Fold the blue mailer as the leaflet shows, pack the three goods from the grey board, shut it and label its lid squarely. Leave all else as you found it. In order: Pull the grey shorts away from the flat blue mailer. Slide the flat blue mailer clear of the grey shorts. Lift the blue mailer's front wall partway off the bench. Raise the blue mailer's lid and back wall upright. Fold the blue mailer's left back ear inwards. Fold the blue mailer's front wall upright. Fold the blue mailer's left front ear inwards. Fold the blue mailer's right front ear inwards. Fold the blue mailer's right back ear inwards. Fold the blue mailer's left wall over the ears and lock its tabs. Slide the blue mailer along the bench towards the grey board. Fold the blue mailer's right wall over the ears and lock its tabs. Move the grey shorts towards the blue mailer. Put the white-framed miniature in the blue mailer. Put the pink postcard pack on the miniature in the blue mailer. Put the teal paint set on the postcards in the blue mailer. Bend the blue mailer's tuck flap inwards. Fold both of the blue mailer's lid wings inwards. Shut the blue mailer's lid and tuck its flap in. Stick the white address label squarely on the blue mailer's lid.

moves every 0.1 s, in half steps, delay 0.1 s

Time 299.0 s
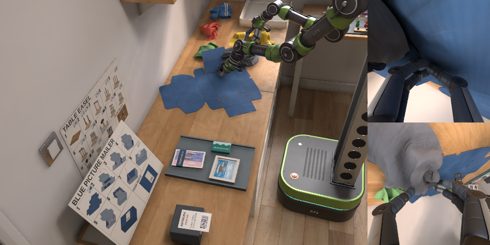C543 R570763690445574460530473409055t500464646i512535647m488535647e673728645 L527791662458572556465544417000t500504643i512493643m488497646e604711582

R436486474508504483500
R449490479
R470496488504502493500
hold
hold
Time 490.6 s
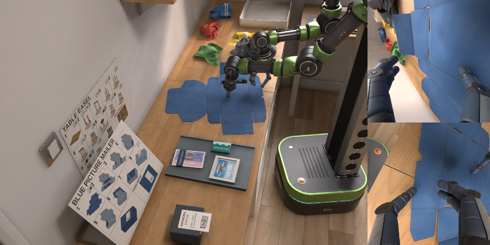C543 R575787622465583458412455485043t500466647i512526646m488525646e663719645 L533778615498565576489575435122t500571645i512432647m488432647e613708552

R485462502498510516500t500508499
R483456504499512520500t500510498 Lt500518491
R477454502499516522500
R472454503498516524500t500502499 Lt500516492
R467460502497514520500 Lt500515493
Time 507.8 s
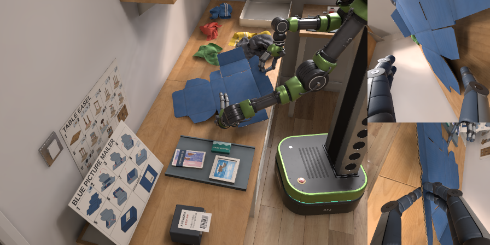C543 R579763621437566458430429492000t500483643i512498644m488499645e688713647 L518774564488531594470589466126t500575645i512426647m488426646e609708528

R502504500 L495500569
R504528499 L498498551
R508558500 L501496529
R512582501 L501494513
R514592501 L501494504
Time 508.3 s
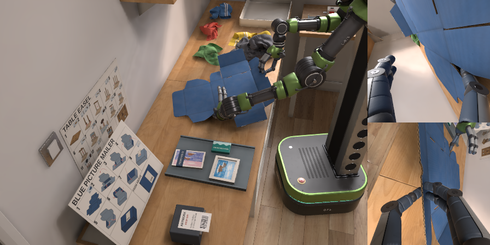C543 R579767621437566458430429492000t500483643i512498644m488499644e688713647 L517775576488531594470589466126t500575645i512426647m488426646e609708533

R514592501 L501492502
R512588501t500510497i500492496 L501492502
R510564500
hold
hold
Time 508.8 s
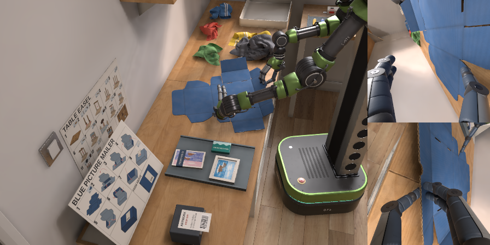C543 R581785621437565458431428492000t500482644i512497643m488499644e687713646 L517773577487531594470589466126t500575645i512426647m488426646e609708533

Rt500512496
R502500500500500498500
hold
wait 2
Rt500506498i500496498m500495498
Rt500499500i500499500m500499500
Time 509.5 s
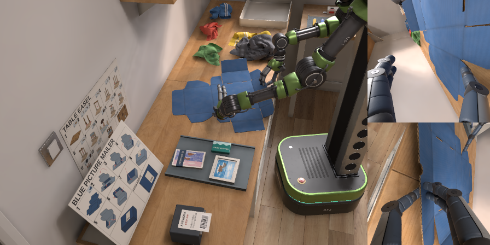C543 R582787621438566458430429492000t500482644i512497643m488499645e687713646 L517773577487531594470589466126t500575645i512426647m488426646e609708533

Rt500499500i500502500m500502500
Rt500498500i500503500m500503500
Rt500497500i500504500m500504500
Rt500492500i500514501m500513501
R502498499t500487500i500519502m500519501
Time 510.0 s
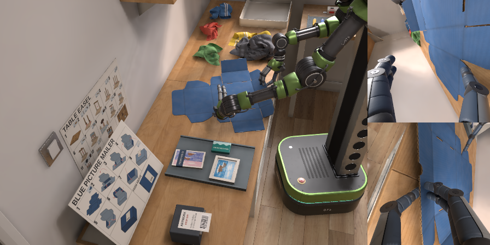C543 R582787621438566458430429492005t500479645i512500644m488502645e687713646 L517773577487531594470589466126t500575645i512426647m488426646e609708533

Ri500521502m500520501
Rt500496501i500515502m500514501
Rt500501501i500509501
hold
hold
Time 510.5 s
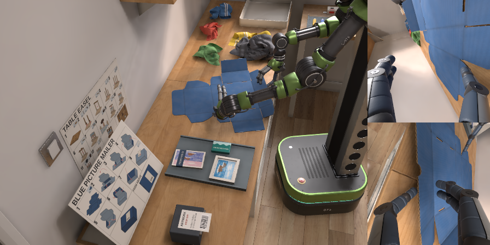C543 R582787621438566458430429492038t500469645i512523646m488524646e687713647 L517773577487531594470589466126t500575645i512426647m488426646e609708533

R506500501 L502500500501500502500
R516498502
R534492502501498502500i500501500 L504500499502500507500
R553486501503496505500 L507500498504500509500
R560468498513486514500t500501500 L511502497505500514500
R554448491527472523500t500503500 L512502495507500514500
